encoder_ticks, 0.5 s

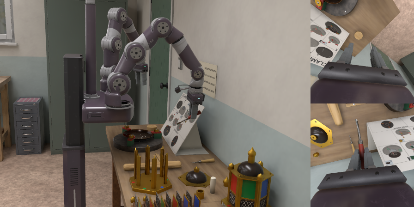R joints 2 27 7 111 -164 -36 164, 440 -166 1062, 1 16 -99, -2 99 16, 16. L joints 42 0 5 134 2 36 -15, 271 372 1144, 8 5 -100, -48 88 0, 52. Torso joints 808. Base. Camera -97 -1682 1470, 21 95 -22, 98 -21 3
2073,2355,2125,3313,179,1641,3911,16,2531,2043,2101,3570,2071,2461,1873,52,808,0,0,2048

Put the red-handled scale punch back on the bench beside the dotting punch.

2071,2360,2124,3306,178,1638,3914,0,2528,2049,2101,3565,2069,2461,1877,52,808,-1,0,2048
